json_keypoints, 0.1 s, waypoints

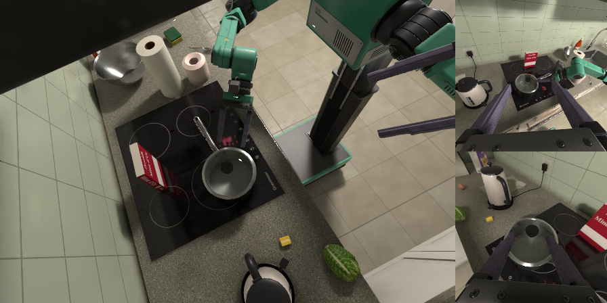R 545 130 1136, 56 60 -58, 72 -70 -3, 64. L 347 335 1418, 72 -46 -52, -40 -89 23, 80. Camera 613 435 1733, -6 -42 -90, -89 44 -14
{"right": {"points": [478.4, 58.1, 1205.1, 514.9, 159.0, 1136.9, 575.3, 100.6, 1134.6]}, "left": {"points": [260.7, 389.9, 1480.1, 327.4, 290.4, 1429.7, 367.3, 379.1, 1406.5]}}

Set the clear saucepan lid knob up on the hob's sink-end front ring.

{"right": {"points": [489.2, 78.2, 1185.8, 531.6, 176.2, 1116.6, 589.3, 115.1, 1116.6]}, "left": {"points": [260.7, 389.8, 1480.0, 327.3, 290.2, 1429.7, 367.4, 378.8, 1406.6]}}
